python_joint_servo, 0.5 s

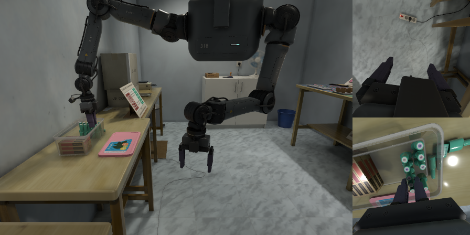R joints -49 122 -31 98 -5 17 7, 250 -617 81, -3 6 -100, -95 -33 1, 20. L joints 7 -6 -38 86 -4 -96 42, 390 -37 14, 0 0 -100, 0 -100 0, 94. Torso joints 441. Base. Camera 1043 107 408, -91 -30 -29, -31 95 -1
right.servo_j([-0.859, 2.138, -0.543, 1.703, -0.079, 0.291, 0.131])
right.gripper.move(0.020)
left.servo_j([0.131, -0.111, -0.655, 1.507, -0.071, -1.678, 0.734])
left.gripper.move(0.094)
torso.move(0.441)
base.move(0.000, 0.000, 0.000)

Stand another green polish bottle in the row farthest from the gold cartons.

right.servo_j([-0.622, 2.238, -0.900, 1.807, 0.135, 0.339, -0.170])
right.gripper.move(0.021)
left.servo_j([0.128, -0.110, -0.657, 1.511, -0.070, -1.681, 0.735])
